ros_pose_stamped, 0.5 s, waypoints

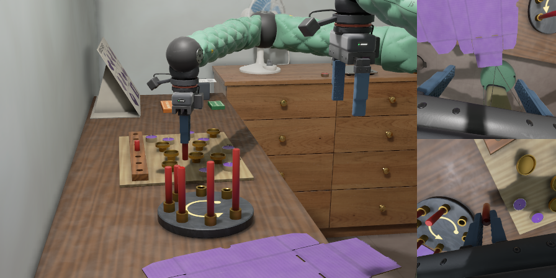R 791 -125 142, 0 0 -100, -19 -98 0, 14. L 518 294 324, 0 0 -100, 0 -100 0, 110. Base. Camera 843 1270 548, -8 -96 -28, -100 8 0
right_pose: {position: {x: 0.7909, y: -0.1254, z: 0.1422}, orientation: {x: 0.995, y: -0.096, z: 0.002, w: 0.001}}
right_gripper: {position: 0.0145}
left_pose: {position: {x: 0.5175, y: 0.2937, z: 0.3240}, orientation: {x: -1.000, y: -0.001, z: 0.001, w: 0.000}}
left_gripper: {position: 0.1100}
base: {forward: 0.0000, left: 0.0000, turn_left: 0.000}

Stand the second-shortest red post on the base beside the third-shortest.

right_pose: {position: {x: 0.7590, y: -0.0291, z: 0.1254}, orientation: {x: 0.995, y: -0.095, z: 0.001, w: -0.001}}
right_gripper: {position: 0.0075}
left_pose: {position: {x: 0.5176, y: 0.2938, z: 0.3240}, orientation: {x: -1.000, y: -0.001, z: 0.001, w: 0.000}}
